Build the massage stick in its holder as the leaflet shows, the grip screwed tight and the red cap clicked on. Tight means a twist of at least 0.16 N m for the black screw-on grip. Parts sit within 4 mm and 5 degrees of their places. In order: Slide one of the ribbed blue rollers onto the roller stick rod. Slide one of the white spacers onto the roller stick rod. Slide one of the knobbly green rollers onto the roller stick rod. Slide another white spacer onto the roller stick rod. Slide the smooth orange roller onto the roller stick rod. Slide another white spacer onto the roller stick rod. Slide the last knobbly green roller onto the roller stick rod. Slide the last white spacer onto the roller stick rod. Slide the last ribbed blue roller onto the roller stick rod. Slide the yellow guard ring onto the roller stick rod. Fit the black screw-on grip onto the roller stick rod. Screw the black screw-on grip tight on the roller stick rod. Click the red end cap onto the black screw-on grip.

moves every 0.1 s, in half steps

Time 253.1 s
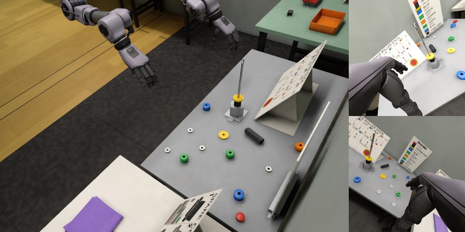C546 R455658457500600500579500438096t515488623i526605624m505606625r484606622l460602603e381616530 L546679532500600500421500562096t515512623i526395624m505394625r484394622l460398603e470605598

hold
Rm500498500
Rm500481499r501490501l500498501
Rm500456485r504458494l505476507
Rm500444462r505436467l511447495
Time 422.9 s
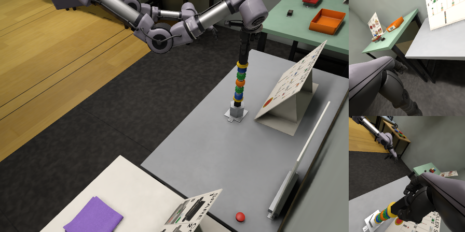C546 R557647479500600501522499598039t515520625i523574625m505573626r489540566l473538559e477620461 L531713605500600500402500479096t515512623i526395624m505394625r484394622l460398603e433641582

R500500500500488500500t500505500i500495500m500494500
Rt500505500i500495500m500494500
Rt500505500i500495500m500494500
Rt500502500i499495500m500499500
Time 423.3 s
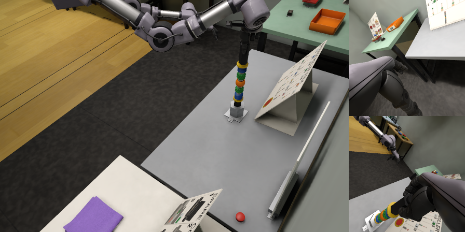C546 R557647479500600501519500598030t515524625i522568626m505568626r489540566l473538559e479619461 L532713605500600500402500479096t515512623i526395624m505394625r484394622l460398603e433641582

Rt500500499i499494500m500500499
R500500500t500507498i500497499m500495498
R500500500500506500500t501516496i500494498m500491497r500500498l500500498
R500500500500514500500t502525493i499491497m500488496r500500497
R500498500500526500500t503526493i499490497m500488496l500500497
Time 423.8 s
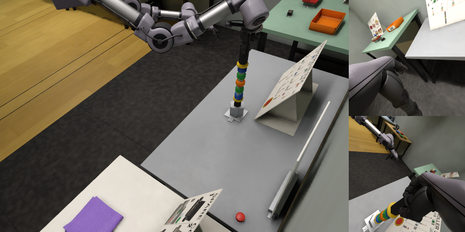C546 R557647479500600501524499597027t515525624i522567625m505567625r489540564l473538558e478620461 L532713605500600500402500479096t515512623i526395624m505394625r484394622l460398603e433641582

R502500500500540500500r500500497
R502500500500568500500t503524493r500500497l500500498
R502500502500594500500i499489497l500500498
R502500502500608500500m500487495r500500497l500500498
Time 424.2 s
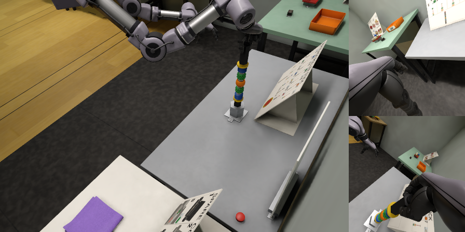C546 R557647479500600500567500574027t515526624i522567625m505568626r489540561l473538555e469629460 L532713605500600500402500479096t515512623i526395624m505394625r484394622l460398603e433641582

R504500500500608500500
R504500500500610500500r500501497l500501498
R502500500498610500500
R504500500498610502500
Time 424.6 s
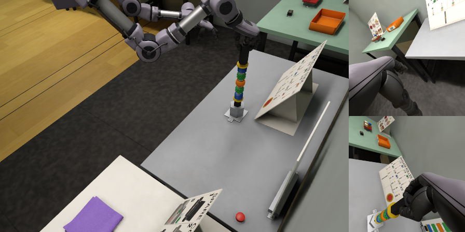C546 R558647479500600501600500501027t515526624i522567625m505567625r488541557l473538553e462637476 L532713605500600500402500479096t515512623i526395624m505394625r484394622l460398603e433641582

R504500500498608502500r500501499l500501498
R502500498498608502500
R502500498496610502500
R502500498496612502500r500501499l500501499
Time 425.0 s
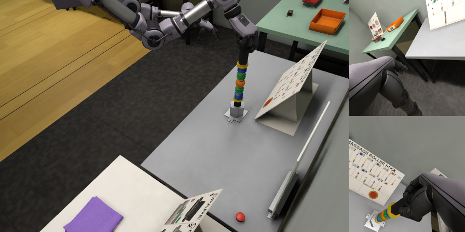C546 R559648478501600501569500427027t515526624i522567625m505567625r488542557l472539551e467632493 L531713605500600500402500479096t515512623i526395624m505394625r484394622l460398603e433641582

R502500500498608502500
R500500500500610502500
R498500498498602502500
R498498498498562502500
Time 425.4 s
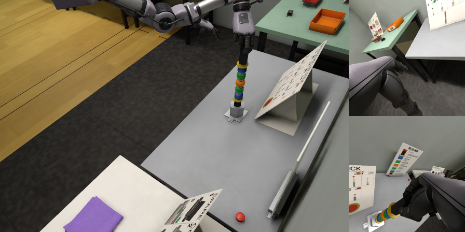C546 R559648478501600500497500400026t515526624i522567625m505567625r488543556l472540550e479617498 L532713605500600500402500479096t515512623i526395624m505394625r484394622l460398603e433641582

R498498498500524502500
hold
hold
R500500500500506500500t502518495i499492498m500490497
